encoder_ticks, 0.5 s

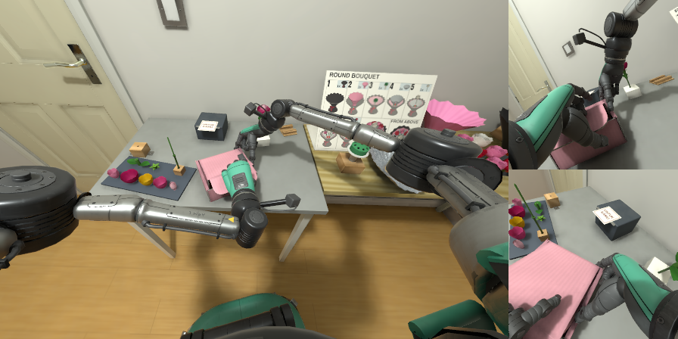R joints 80 39 -80 76 94 -56 19, 586 -94 60, -37 34 -87, 90 38 -23, 70, tips 16 -12 123, 15 102 125, 7 43 74, -10 40 66, -21 39 60. L joints 83 11 -112 109 -9 -99 123, 487 -83 89, 67 -16 -73, -75 -17 -64, 55, tips 15 1 124, 15 -96 125, 6 -43 74, -10 -40 66, -21 -39 59. Torso joints 222. Base. Camera 146 -19 490, 64 -18 -75, -23 -97 3
2955,2489,1143,2908,3120,1414,2261,70,16,-12,123,15,102,125,7,43,74,-10,40,66,-21,39,60,2990,2178,779,3292,1944,924,3452,55,15,1,124,15,-96,125,6,-43,74,-10,-40,66,-21,-39,59,222,0,0,2048

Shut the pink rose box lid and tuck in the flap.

2945,2496,1141,2917,3113,1432,2256,55,7,4,126,15,101,125,7,43,74,-10,40,65,-21,39,59,3016,2198,819,3319,1971,929,3415,57,15,3,124,15,-96,125,6,-43,74,-10,-40,66,-21,-39,59,221,0,0,2048
